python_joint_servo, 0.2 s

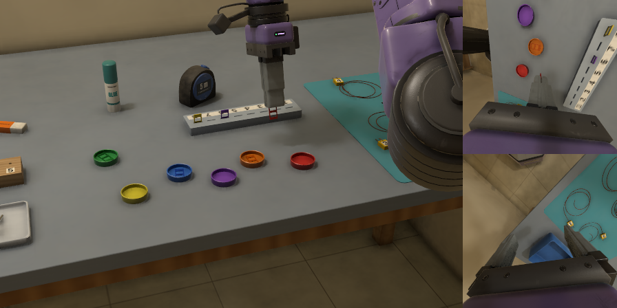R joints 112 -2 61 54 96 97 -162, 587 16 140, 0 0 -100, 0 100 0, 94. L joints 130 15 -30 75 41 -88 -69, 472 485 83, -25 -18 -95, 78 55 -31, 1. Torso joints 632. Camera -418 293 537, 82 24 -52, 28 -96 0
right.servo_j([1.956, -0.027, 1.065, 0.949, 1.670, 1.700, -2.833])
right.gripper.move(0.094)
left.servo_j([2.270, 0.266, -0.531, 1.310, 0.714, -1.535, -1.203])
left.gripper.move(0.001)
torso.move(0.632)

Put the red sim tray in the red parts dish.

right.servo_j([1.956, -0.027, 1.066, 0.948, 1.670, 1.701, -2.833])
left.servo_j([2.254, 0.261, -0.474, 1.362, 0.768, -1.715, -1.090])
left.gripper.move(0.000)
